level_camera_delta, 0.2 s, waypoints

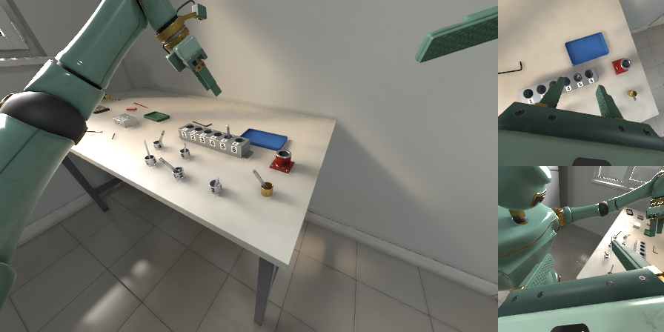R 166 23 117, -95 31 1, -10 -34 94, 110. L -104 107 497, 44 86 27, 52 0 -86, 60. Camera 315, 0 61 79, 100 0 0

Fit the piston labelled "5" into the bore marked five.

done
